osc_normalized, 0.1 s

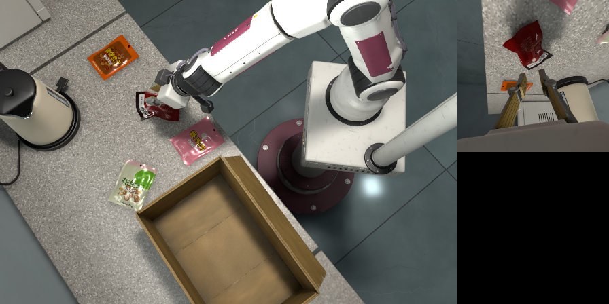R 578 88 958, 56 -12 -82, 21 98 0, 29. Camera 331 487 1966, 3 -25 -97, -99 -12 0

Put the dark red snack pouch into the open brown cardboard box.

[-0.017, 0.004, -0.020, -0.001, 0.004, -0.011, 0.21]
